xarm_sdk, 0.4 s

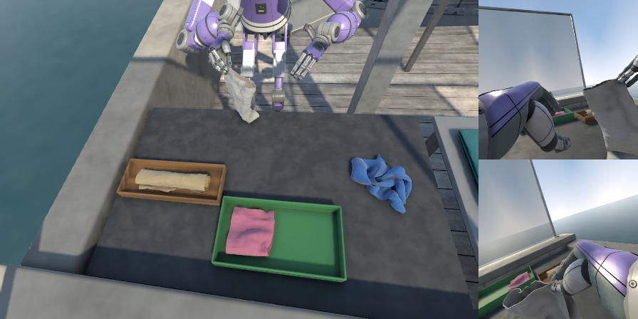R 565 -68 1046, 70 44 -56, 63 -74 21, 0, tips 14 39 125, 20 50 125, 5 51 126, -13 47 122. L 507 175 983, 52 -56 -64, -78 0 -63, 49, tips 15 -15 124, 21 -79 126, 4 -79 125, -13 -79 122. Base. Camera 1306 151 1647, -51 -17 -85, -15 98 -11
right.set_servo_cartesian([565.4, -67.8, 1046.0, 159.4, -53.2, 57.1])
right.set_gripper_position(0)
right.move_thumb(14.1, 39.5, 125.1)
right.move_index(20.3, 49.7, 125.4)
right.move_middle(5.1, 51.5, 125.9)
right.move_ring(-12.8, 46.9, 121.9)
left.set_servo_cartesian([506.5, 175.2, 982.8, -135.4, -25.7, -113.2])
left.set_gripper_position(434)
left.move_thumb(14.5, -14.9, 124.1)
left.move_index(21.1, -78.9, 125.5)
left.move_middle(3.7, -79.0, 125.5)
left.move_ring(-13.0, -79.2, 121.5)
base.move(0.0, 0.0, 0.0)

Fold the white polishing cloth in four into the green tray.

right.set_servo_cartesian([567.6, -73.1, 1073.7, 149.8, -46.1, 75.4])
right.move_thumb(19.0, 71.5, 109.9)
right.move_index(18.7, 32.0, 116.6)
right.move_middle(5.1, 41.6, 120.7)
right.move_ring(-12.9, 47.5, 122.0)
left.set_servo_cartesian([511.3, 170.6, 999.0, -136.3, -27.9, -114.2])
left.set_gripper_position(435)
left.move_thumb(14.6, -15.3, 124.1)
left.move_index(21.0, -78.5, 125.5)
left.move_middle(3.8, -78.6, 125.5)
left.move_ring(-12.9, -78.9, 121.6)
base.move(0.1, 0.1, 0.0)
